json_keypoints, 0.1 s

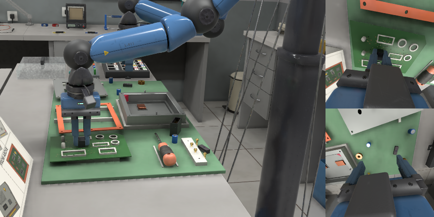R 446 -240 978, 0 0 -100, 0 -100 0, 94. L 627 262 902, 0 0 -100, -100 -4 0, 17. Base. Camera 637 1238 1342, -21 -92 -34, -98 20 5
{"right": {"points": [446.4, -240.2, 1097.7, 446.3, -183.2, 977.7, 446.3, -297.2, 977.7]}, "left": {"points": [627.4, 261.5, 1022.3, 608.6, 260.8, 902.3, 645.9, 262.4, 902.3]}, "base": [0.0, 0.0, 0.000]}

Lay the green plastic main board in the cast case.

{"right": {"points": [446.5, -239.9, 1097.7, 446.4, -182.9, 977.7, 446.4, -296.9, 977.8]}, "left": {"points": [627.6, 261.6, 1026.6, 617.4, 261.3, 906.6, 637.4, 262.1, 906.5]}}
